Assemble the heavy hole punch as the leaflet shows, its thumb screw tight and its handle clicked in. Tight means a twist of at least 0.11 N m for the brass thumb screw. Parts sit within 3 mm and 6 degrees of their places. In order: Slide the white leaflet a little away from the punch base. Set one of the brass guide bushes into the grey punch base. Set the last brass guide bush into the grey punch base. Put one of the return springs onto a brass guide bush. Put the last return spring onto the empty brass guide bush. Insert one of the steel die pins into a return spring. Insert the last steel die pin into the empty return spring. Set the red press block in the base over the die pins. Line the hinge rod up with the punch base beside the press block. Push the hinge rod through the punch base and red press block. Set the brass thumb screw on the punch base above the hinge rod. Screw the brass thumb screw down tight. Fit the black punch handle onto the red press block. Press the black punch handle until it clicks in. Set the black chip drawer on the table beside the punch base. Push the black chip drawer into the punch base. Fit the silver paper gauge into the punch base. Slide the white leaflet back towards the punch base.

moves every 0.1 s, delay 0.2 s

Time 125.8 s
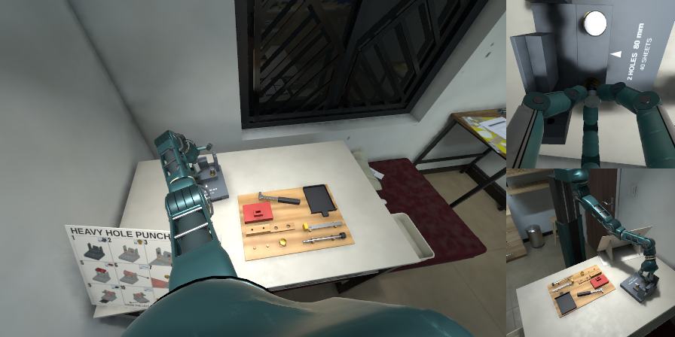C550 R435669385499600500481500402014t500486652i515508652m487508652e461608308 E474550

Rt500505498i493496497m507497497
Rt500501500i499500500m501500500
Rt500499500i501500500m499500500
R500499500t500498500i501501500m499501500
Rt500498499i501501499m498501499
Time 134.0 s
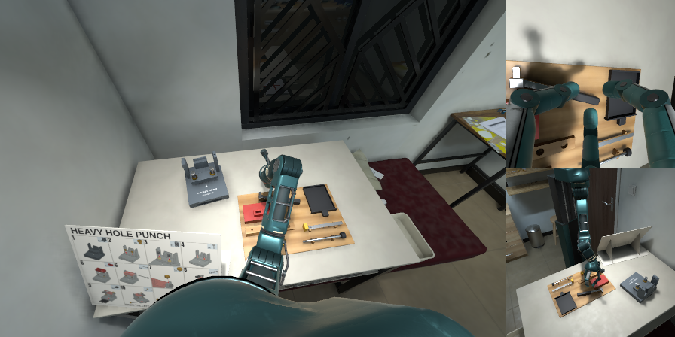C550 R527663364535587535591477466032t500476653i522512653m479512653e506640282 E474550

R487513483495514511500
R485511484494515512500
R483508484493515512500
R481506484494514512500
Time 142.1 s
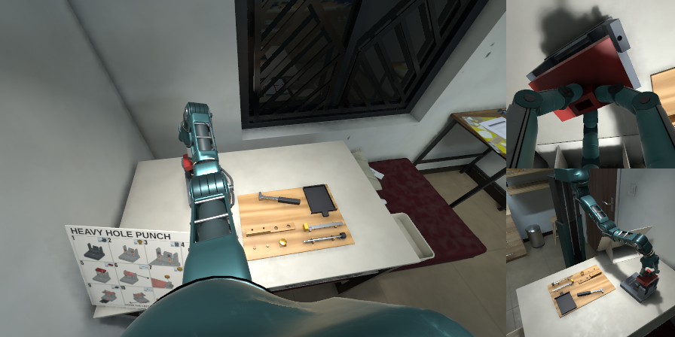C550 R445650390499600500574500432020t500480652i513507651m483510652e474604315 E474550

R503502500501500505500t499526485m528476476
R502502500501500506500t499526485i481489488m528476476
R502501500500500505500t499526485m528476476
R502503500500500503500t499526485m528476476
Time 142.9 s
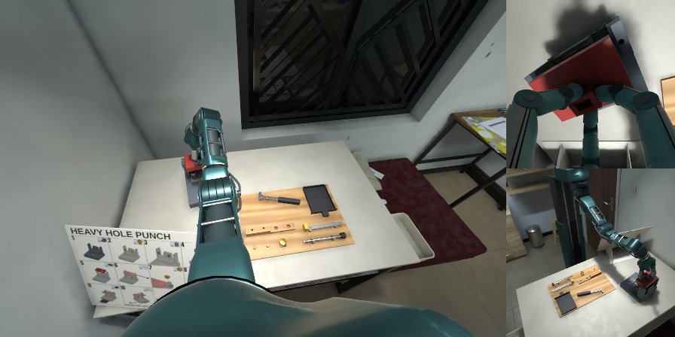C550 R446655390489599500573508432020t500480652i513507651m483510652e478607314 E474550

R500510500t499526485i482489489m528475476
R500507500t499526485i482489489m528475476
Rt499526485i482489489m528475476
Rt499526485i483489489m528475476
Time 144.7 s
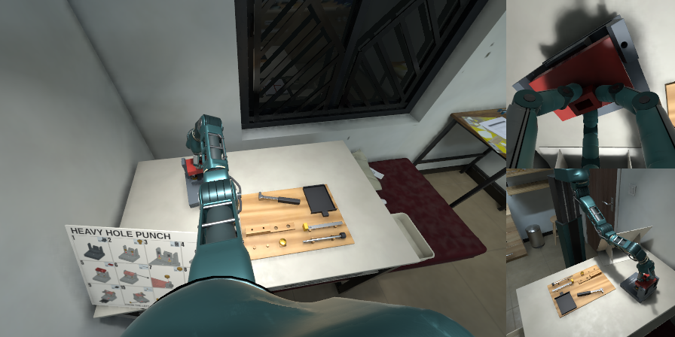C550 R446659391489599500573508432022t500479652i514508651m482510652e478608314 E474550

Rt500498500i502501500m499501500
R500498500t500495499i507504500m495503499
R500489500t500492500i509505501m493504500
R502480501501499500500i508505501m495503500
R511478504502497499500t500498501
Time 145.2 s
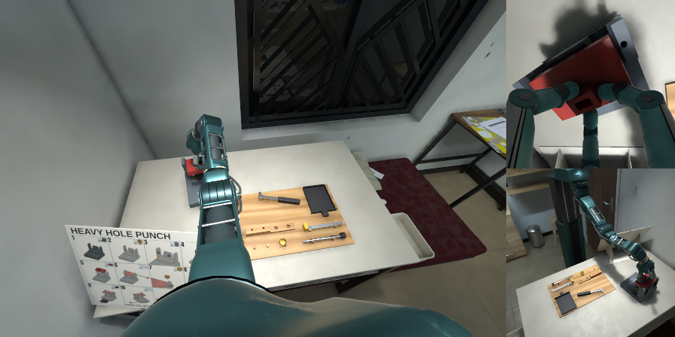C550 R446658390489599500573508432034t500473652i520511651m477513652e478608314 E474550

R522481507504494499500
R533484511506492498500t500501500i502501500
R541489513508490498500
R544495514509488498500
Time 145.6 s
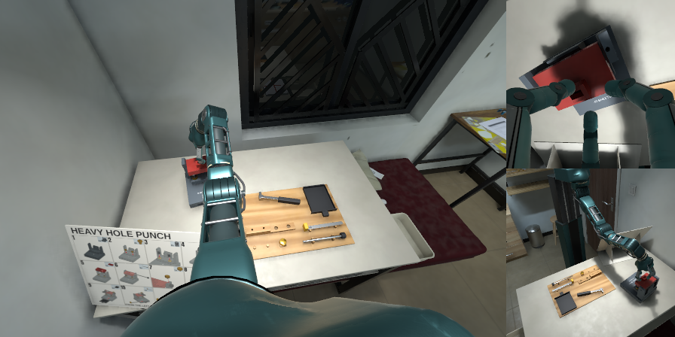C550 R455649393491599505578510439041t500471653i524514652m475514652e483607316 E474550

R542501514509488498500
R534503511508491498500
R525504508506494499500
R513503504503496499500
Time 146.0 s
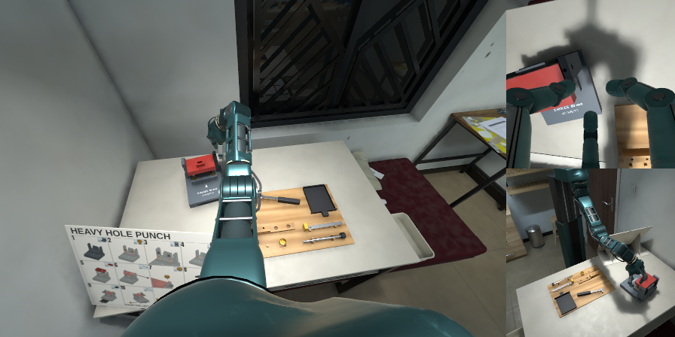C550 R471649399492598517587515454042t500471652i525515652m475514652e492607316 E474550

hold
hold
hold
R500498500
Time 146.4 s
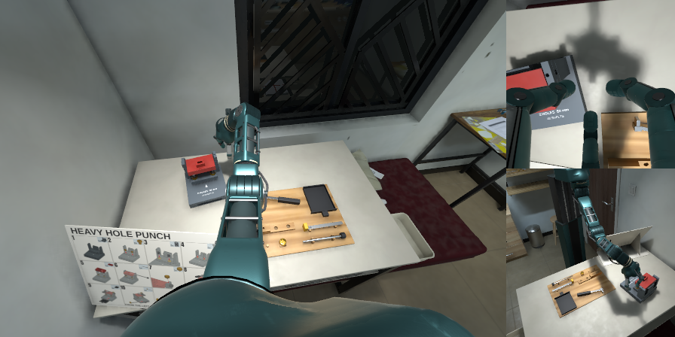C550 R475649400492598519589515457042t500471652i525515652m475514652e494606317 E474550

R500493500e500493499
R500486500e500486499
R500479500e500481500
R500477499e500481500
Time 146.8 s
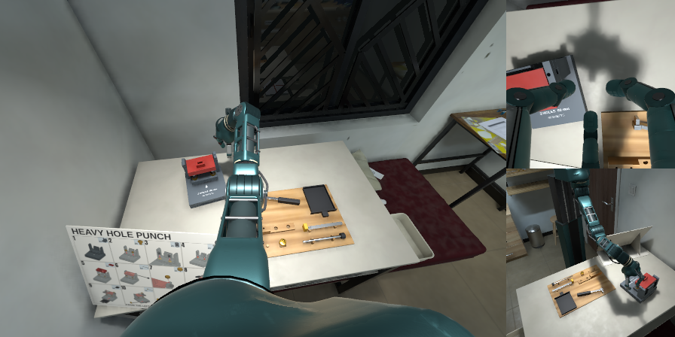C550 R475649400492598519589515457042t500471652i525515652m475514652e494606316 E474550

R500477499e500480500
R500479500e500480500
R500481500e500481500
R500481500e500481500
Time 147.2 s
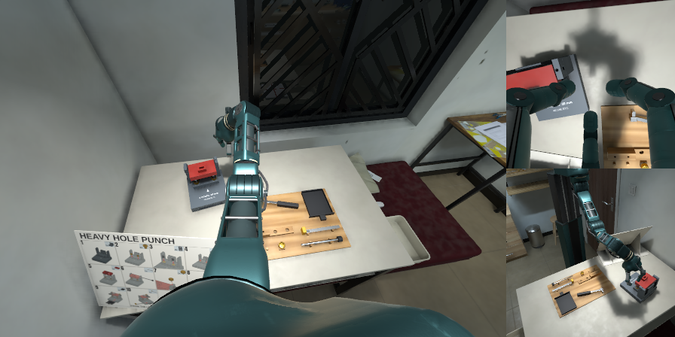C550 R475648400492598519589515457042t500471652i525515652m475514652e494606317 E474550

R500481500e500480500
R500481500e500480500
R500480500e500480500
R500480500e500480500
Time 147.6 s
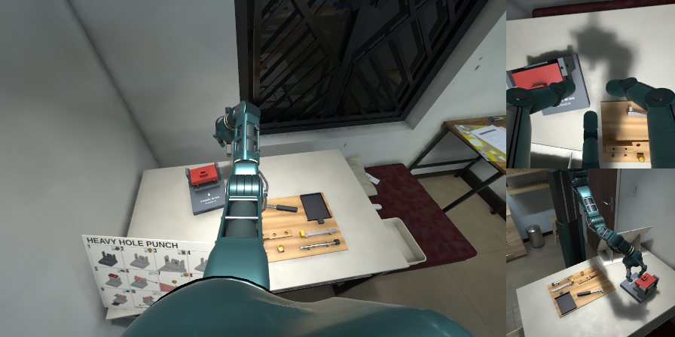C550 R475648400492598519589515457042t500471652i525515652m475514652e494606317 E474550

R500481500e500481500
R500483500e500482499
R500488500e500484499
Re500491499
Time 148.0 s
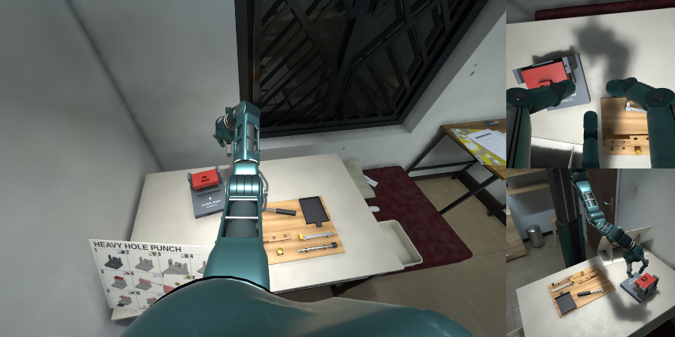C550 R475648400492598519589515457042t500471652i525515652m475514652e494606317 E474550

hold
hold
hold
hold
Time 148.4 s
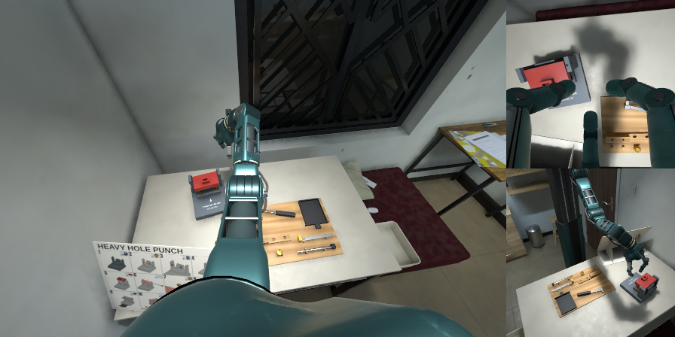C550 R475650400492598519589515457042t500471652i525515652m475514652e494606317 E474550

B500500499
B500500491
B500500479
R501500500 B500500464
B500500453
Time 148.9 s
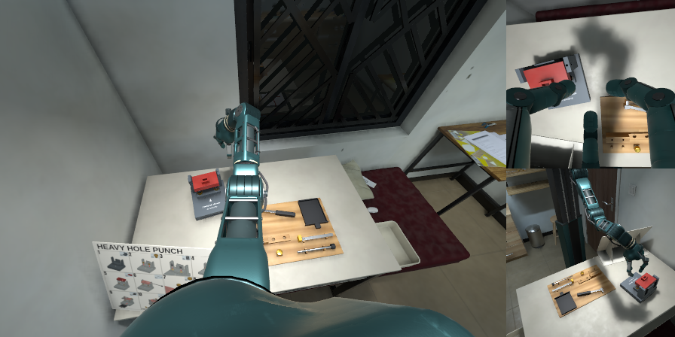C550 R475649400493598519589515457042t500471652i525515652m475514652e496606317 E474550

R503500500 B500500442
B500500433
B500500427
R501500500 B500500424
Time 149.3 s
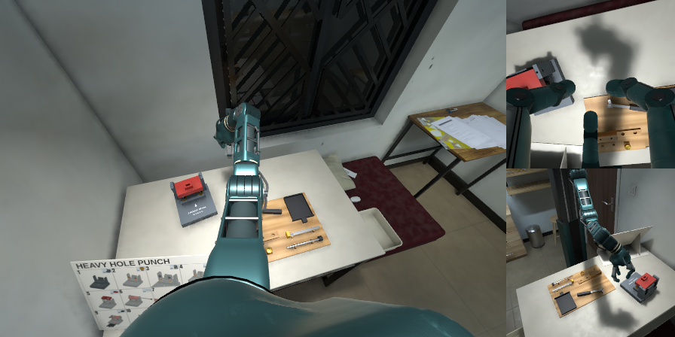C550 R476649400493598519589515457042t500471652i525515652m475514652e497606317 E474550

R501500500500501500500 B500500423
R500499500 B500500424
B500500428
B500500433
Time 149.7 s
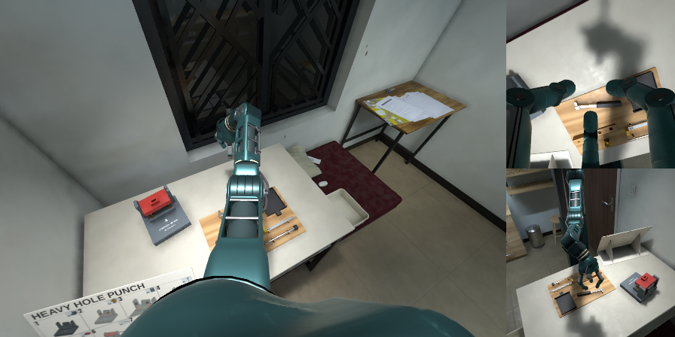C550 R476649400493598519589515456042t500471652i525515652m475514652e497606317 E474550

B500500442
B500500453
R498500500 B500500464
B500500478
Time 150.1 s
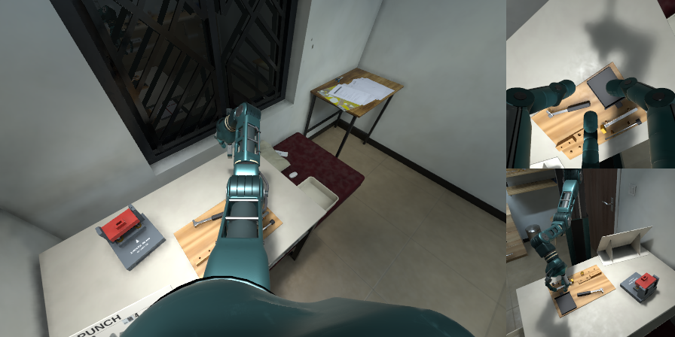C550 R476649400492598519589515456042t500471652i525515652m475514652e496606317 E474550

B500500490
R498500499500499500500
hold
hold
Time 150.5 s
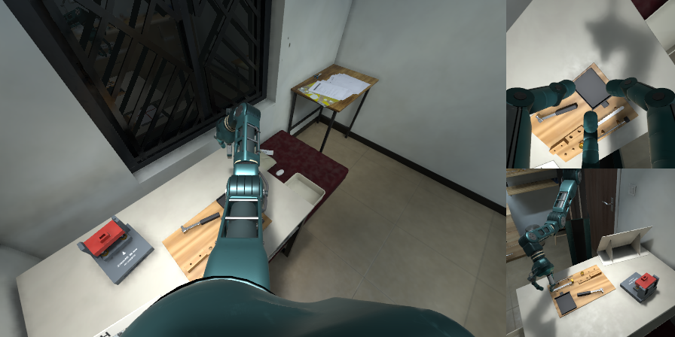C550 R475649400492598519589515457042t500471652i525515652m475514652e494606317 E474550

hold
hold
R509510495500496498500t500505500i497498500m504498500
R519522489500492497500
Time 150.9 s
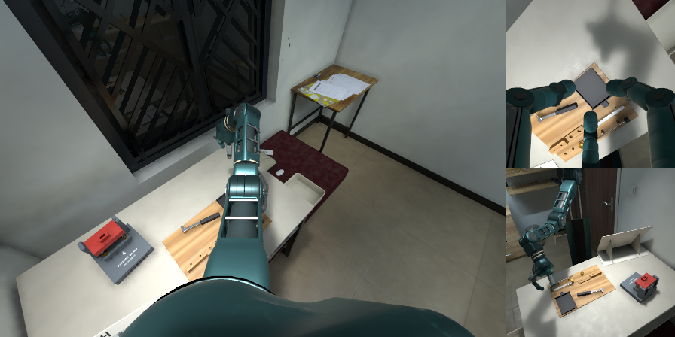C550 R475649400492598519589515457042t500471652i525515652m475514652e494606317 E474550

R527531482501489497500t500505500i497498500
R531534477502487497500t500505500i497498500m504498500
R530536471502486499500i497498500m504498500
R527534466503486501500i497498500
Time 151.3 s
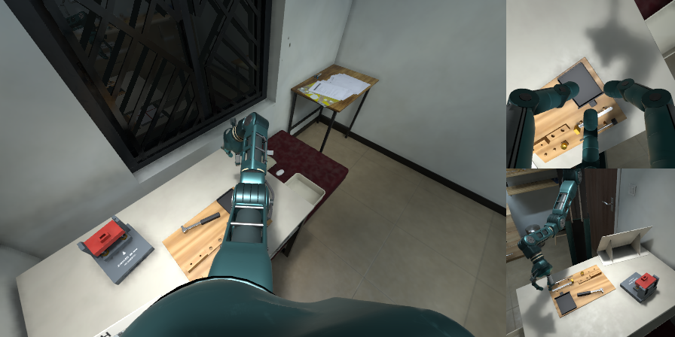C550 R485661393494598519595511471032t500477652i522513652m479512652e500614311 E474550

R524532461504486503500i499500500m501500500
R521530457505486504500t500505498i495497498m505497498
R518528454506486505500t500500501i499499500m500500501
R515527452507487506500t500502499i498499499m503499499
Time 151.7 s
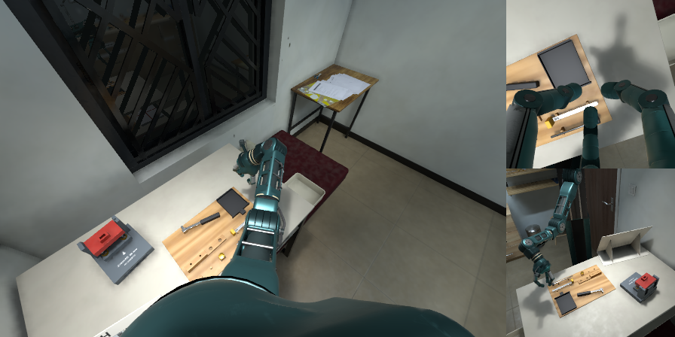C550 R496675377486596524598516492025t500480652i519511652m482510652e506628298 E474550

R513528452509487507500t500498501i500500501m498501501
R511530454510488507500i500500501
R510534456512489508500t500498501
R509537458513490509500
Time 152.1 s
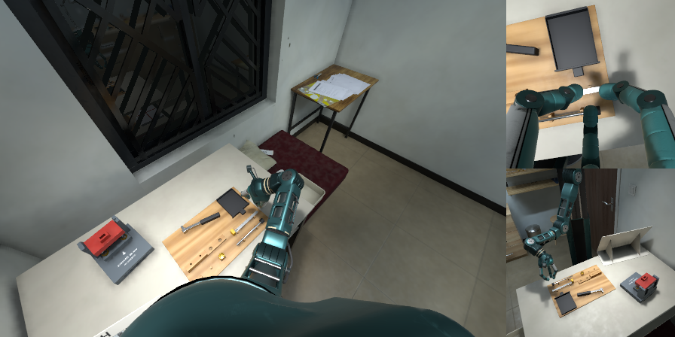C550 R501687357472590532596525514024t500480652i518510652m483510652e509641280 E474550

R508540462513492510500
R506540467513494510500
R504535474512496508500
R503526481509498505500
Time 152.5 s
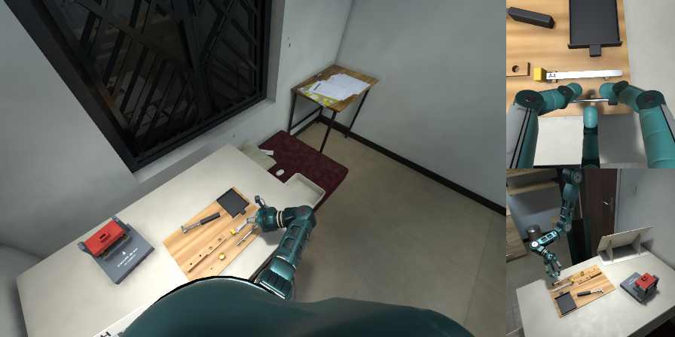C550 R504703341455577545589534531025t500479653i518510652m482510652e511645268 E474550

R502514490505499503500
hold
hold
hold
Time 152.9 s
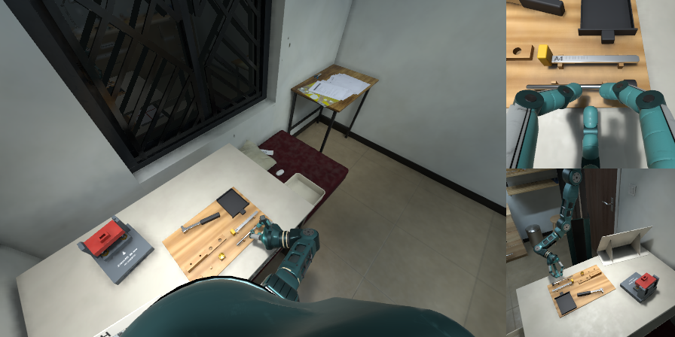C550 R504710336450570551586536536025t500479653i518510652m482510652e513645266 E474550

R494507505499500499500
R490514510
R488516512
R490514511500500499500
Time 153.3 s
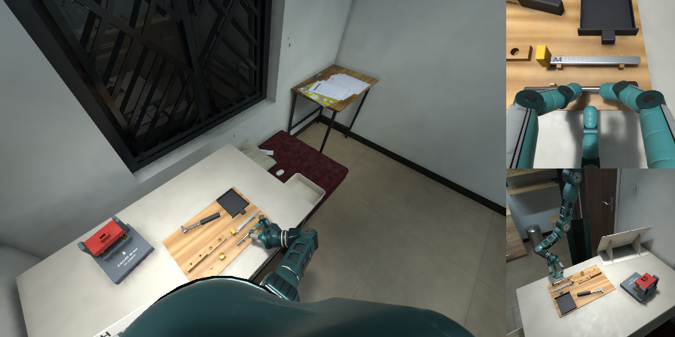C550 R502713338450571550587535535025t500479653i518510652m482510652e513644269 E474550

R494509506
hold
R500500500
hold
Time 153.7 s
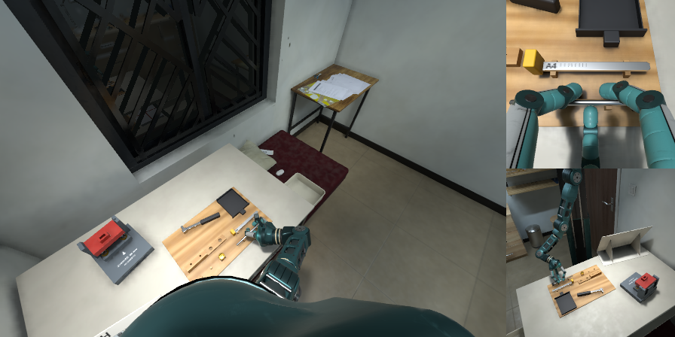C550 R499717341451571550587535535025t500479653i518510652m482510652e514642273 E474550

hold
Rt500503500i498499500m502499500
Rt500506500i496498500m504498500
hold
Rt500506500i496498500m504498500
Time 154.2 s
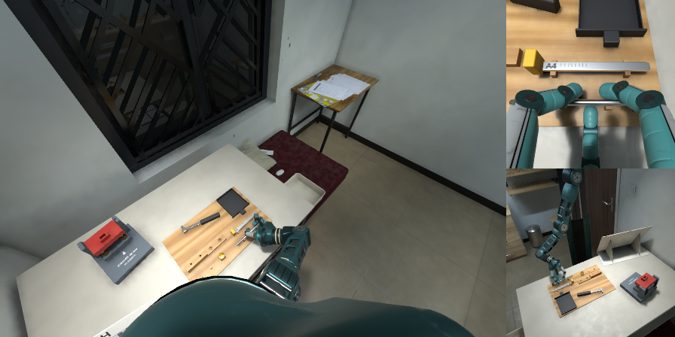C550 R499717341451571550587535535023t500481653i517510652m483510652e514642274 E474550

Rt500506500i496498500m504498500
Rt500506500i496498500m504497500
Rt500506500i496497500m500500499
Rt500507499i495497500m500500499
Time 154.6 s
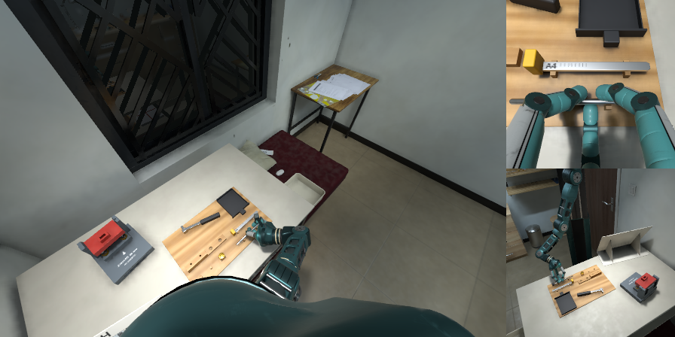C550 R499717341451571550587535535012t500488653i513507653m486508653e514642274 E474550

Rt500507499i495497500
Rt500503499i495497500
Rt500505497i496498497m504498498
Rt500509495i492495494m510494495
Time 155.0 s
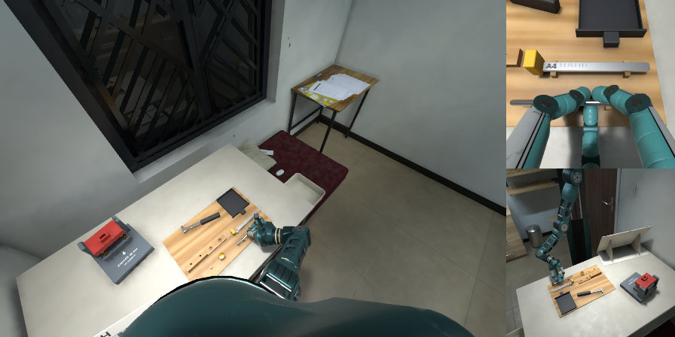C550 R499716341451571550587535535007t500492654i509505653m485509653e514642274 E474550

Rt500513493i487493491m514492493
Rt500513493i487493491m515492492
hold
Ri488493492
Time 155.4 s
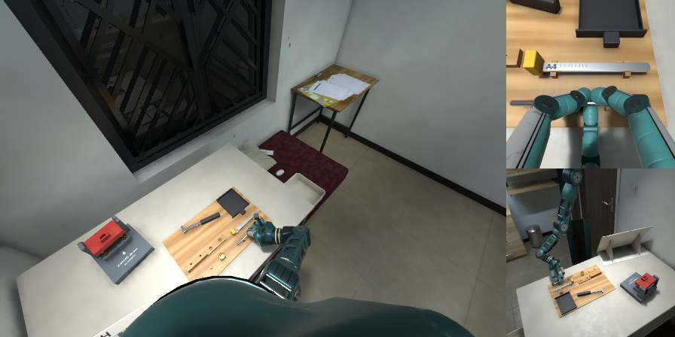C550 R499717341451571550587535535004t500493653i507504652m486508652e514642274 E474550

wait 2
R499489500
R494478502
R478474505501499500500t500510495i490494494m512493494
R463476509t500509495i492495495m511494495
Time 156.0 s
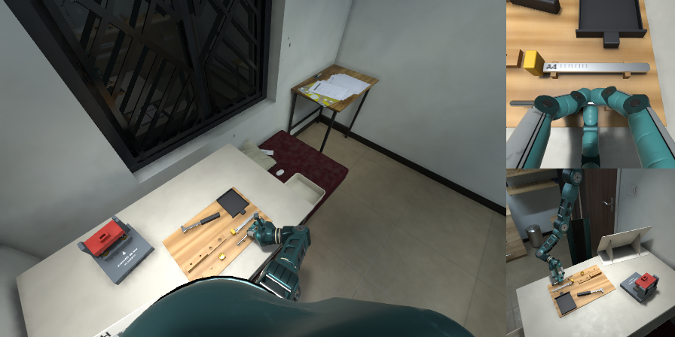C550 R499714341451572550587535535004t500493653i506504651m486508652e511644270 E474550

R454478512502498501500t500510495i490494494m512493494
R452478513503498501500t500511494i489494493m514492493
R453477513503498501500t500512493i488493492m515492492
R454476512502498501500
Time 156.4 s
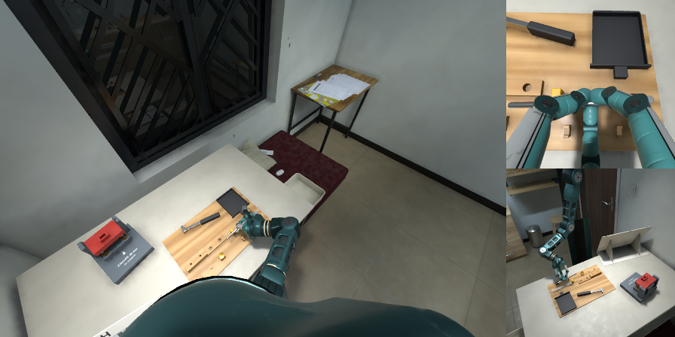C550 R483704346450571550586534538004t500493653i506504651m486508653e503647265 E474550

R454477512502498501500
R453477512502498501500
R452477512503498501500
R453477513503498501500
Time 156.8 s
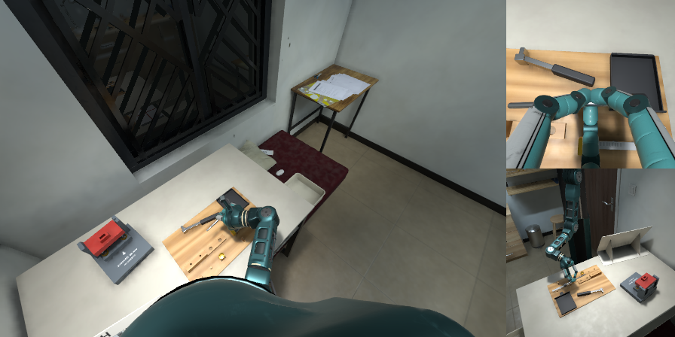C550 R463694351449569551585533541004t500494652i506504651m486508652e497648265 E474550

R453478513502498501500
R453477514502498501500
R454478513503498501500
R454478513503498501500
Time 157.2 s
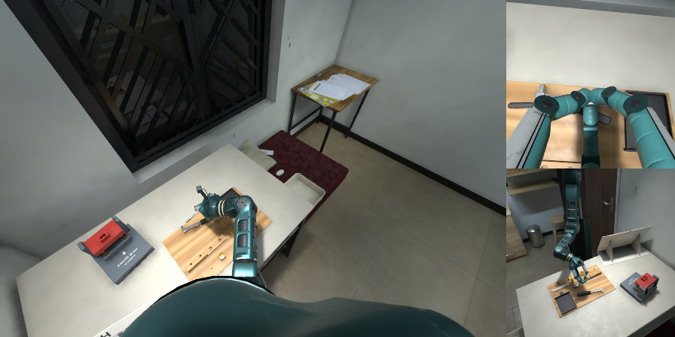C550 R443684357447567551584533544004t500494652i506504651m486508652e491646270 E474550

R454478512502498500500
R456479511502498500500
R464482509502498501500
R474487507
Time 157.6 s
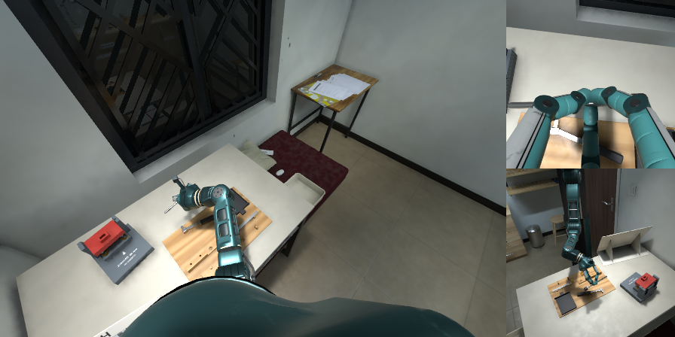C550 R423675362445566552582531547004t500494652i506504651m486508652e484643277 E474550

R486492504
hold
hold
hold
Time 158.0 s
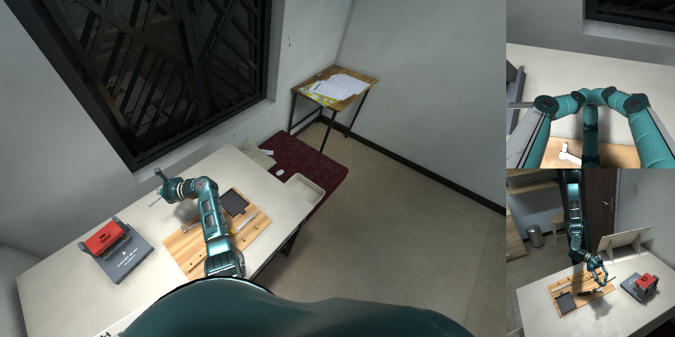C550 R414670365444565552581531549004t500494652i506504651m486508652e481641281 E474550

hold
hold
R501500501
hold
hold
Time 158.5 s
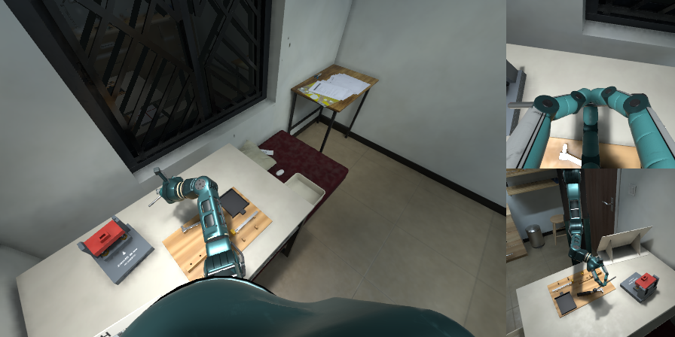C550 R414670365444564552581531549004t500494652i506504651m486508652e481641281 E474550

hold
R500501500
R500505500e500506500
R500512500e500513500
R500518499e500519500
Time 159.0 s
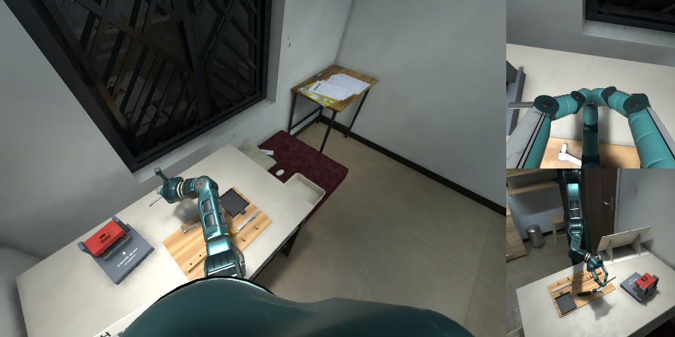C550 R414671365444564552581531549004t500494652i506504651m486508652e481641281 E474550

R500523500e500521500
R500527500e500522500
R500526500e500522500
R500523500e500521500
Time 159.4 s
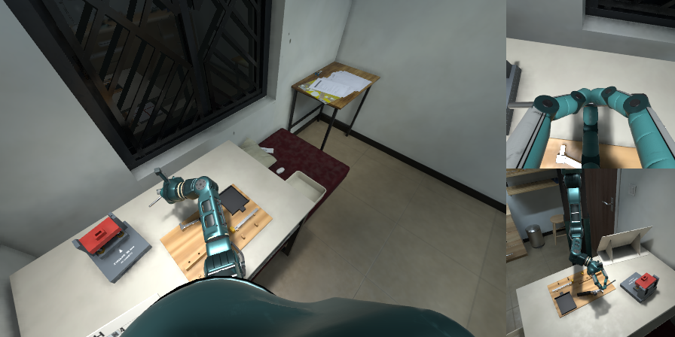C550 R414672365444564552581531549004t500494652i506504651m486508652e481641281 E474550

R500520500e500521500
R500520500e500521500
R500519500e500521500
R500520500e500521500
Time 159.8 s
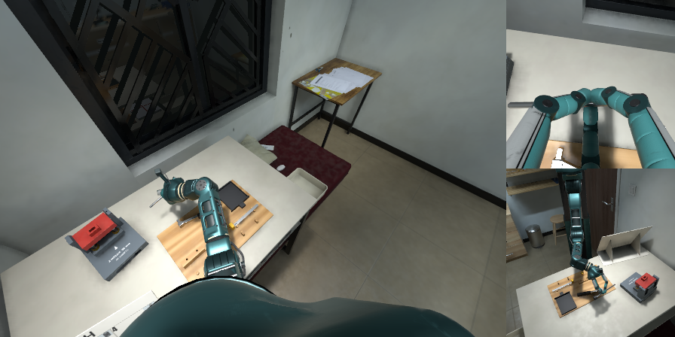C550 R414672365444564552581531549004t500494652i506504651m486508652e481641281 E474550

R500520500e500521500
R500521499e500521500
R500520500e500521500
R500520500e500521500
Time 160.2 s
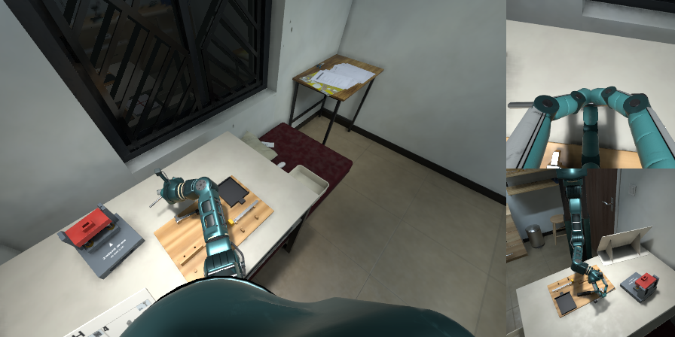C550 R414672365444564552581531549004t500494652i506504651m486508652e481641281 E474550

R500520500e500521500
R501519500e500521500
R501515500e500521500
R500509500e500515500
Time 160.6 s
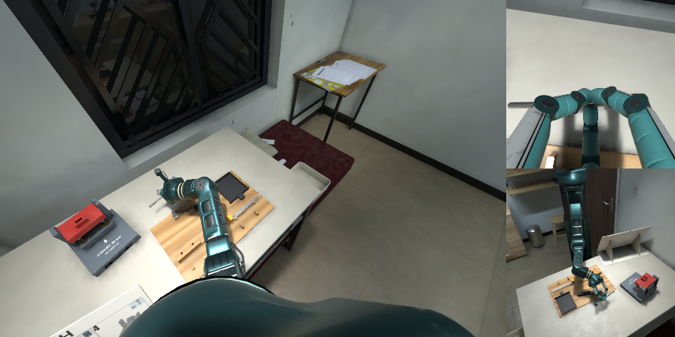C550 R414672365444564552581531549004t500494652i506504651m486508652e481641281 E474550

hold
hold
hold
hold
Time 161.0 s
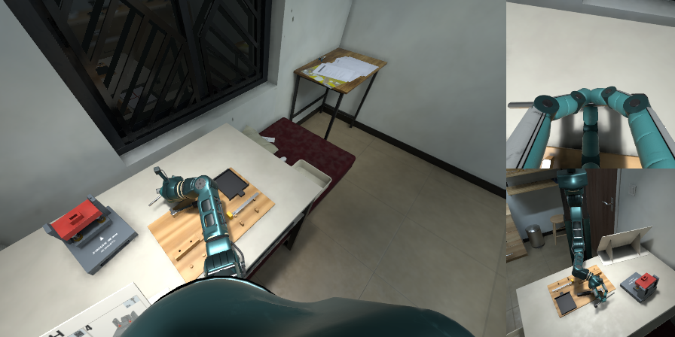C550 R414670365444564552581531549004t500494652i506504651m486508652e481641281 E474550

hold
E512499
E538497
E572494
E605492
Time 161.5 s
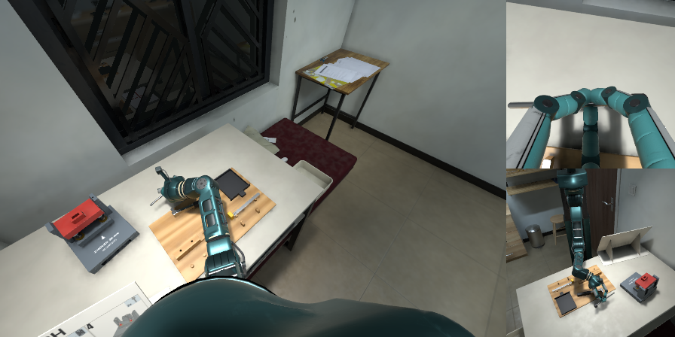C550 R420670369446564554584531545004t500494652i506504651m486508652e483641282 E476550

E629490
E642490
Rt500511494i489494493 E642490
E627491
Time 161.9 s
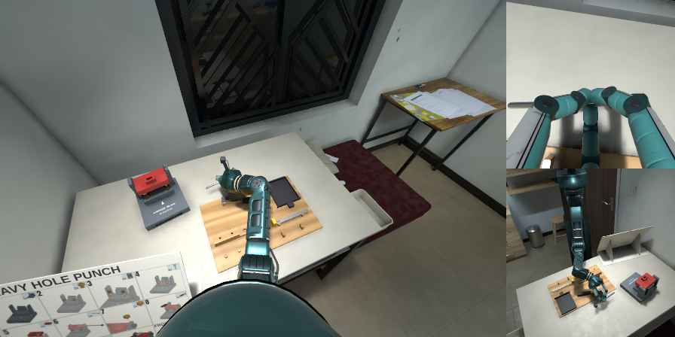C548 R495671389478564573595531500004t500494652i506504651m486508652e509641282 E504548

Rt500510494 E600492
Ri490494493 E564495
hold
hold
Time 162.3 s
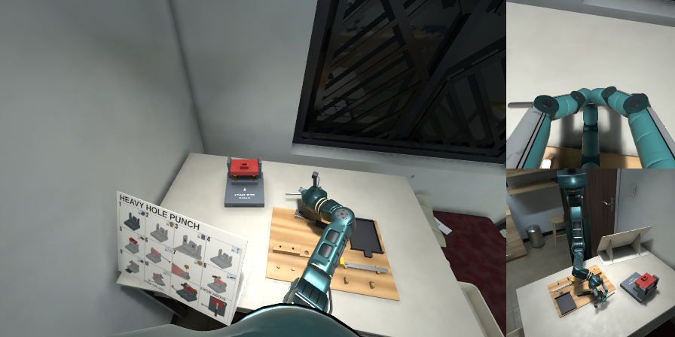C546 R568672373514564575585531457004t500493652i506504651m486508652e532642271 E532546

Rt500510494i491495493
Rt500509494
hold
hold
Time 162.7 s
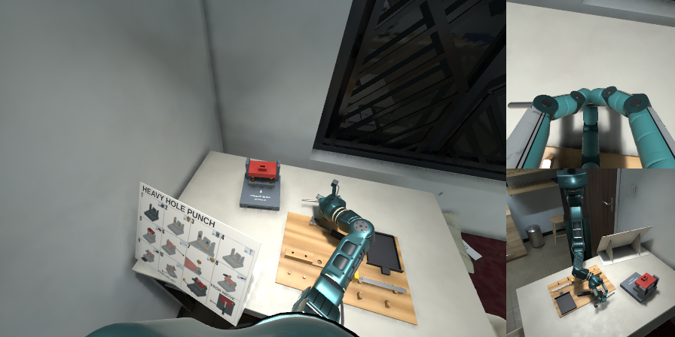C546 R575672370518564574583531453004t500493652i506504650m486508652e534642270 E534546

R494496509501499500500i492495494
R488491520502499501500i491495494
R483485530502498501500t500510495
R480483535502498502500i490494494
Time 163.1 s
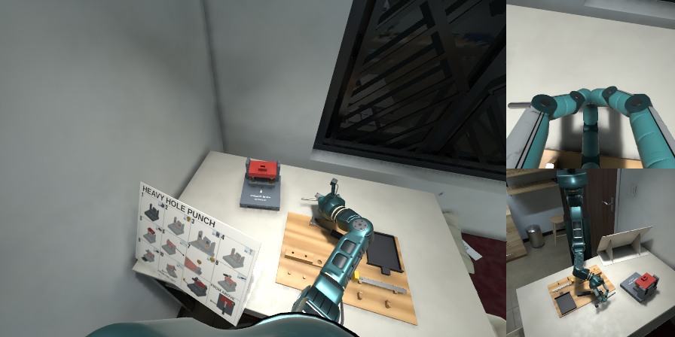C546 R572670374517563575583533454004t500493651i506504650m486508652e534641272 E534546

R478482538503498502500
R478482538504498502500t500511495
R479481537504498502500
R480483535503499502500i489494494
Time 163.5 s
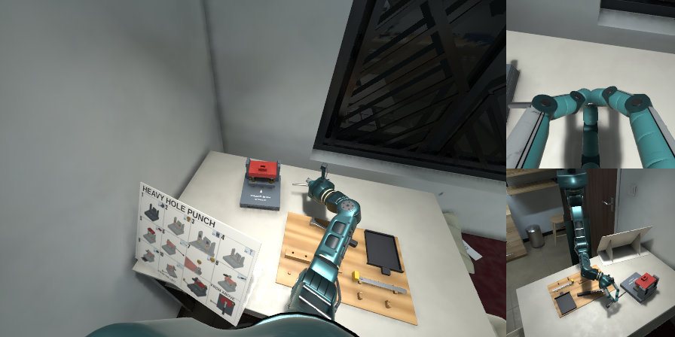C546 R564663389513561578583537458004t500493652i506504650m486508652e534636282 E534546

R483486528502499501500
R487489521502499501500
R493494511
R498498503
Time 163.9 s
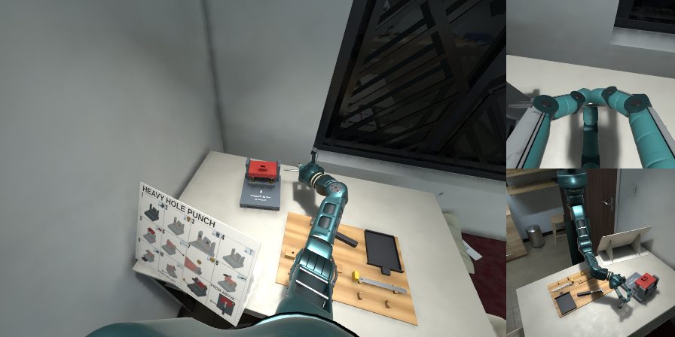C546 R556657402510558581583540461004t500494652i506504651m486508652e534630290 E534546

hold
hold
R498500499500501499500
R495499499500503498500
R496499500500503498500
